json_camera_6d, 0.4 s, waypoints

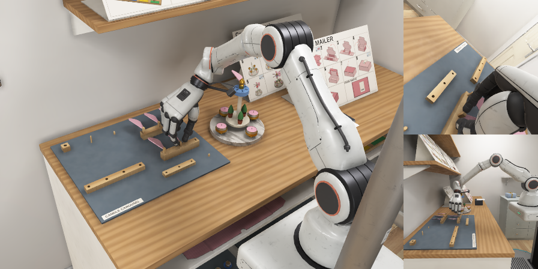R -78 12 1370, -12 77 63, -76 34 -56, 4, tips 30 47 177, 29 84 178, 9 62 106, -14 57 93, -31 55 85. Base. Camera 898, 4 -80 -60
{"arm": {"position": [-0.078, 0.012, 1.370], "rotation": [0.640, 0.542, -0.545, -0.760, 0.336, -0.557], "gripper": 0.004, "thumb": [0.030, 0.047, 0.177], "index": [0.029, 0.084, 0.178], "middle": [0.009, 0.062, 0.106], "ring": [-0.014, 0.057, 0.093], "little": [-0.031, 0.055, 0.085]}, "base": [0.000, 0.000, 0.000]}

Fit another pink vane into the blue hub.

{"arm": {"position": [-0.078, 0.012, 1.369], "rotation": [0.640, 0.543, -0.544, -0.760, 0.337, -0.556], "gripper": 0.000, "thumb": [0.029, 0.052, 0.177], "index": [0.030, 0.080, 0.177], "middle": [0.009, 0.062, 0.106], "ring": [-0.014, 0.057, 0.093], "little": [-0.030, 0.055, 0.085]}, "base": [0.000, 0.000, 0.000]}
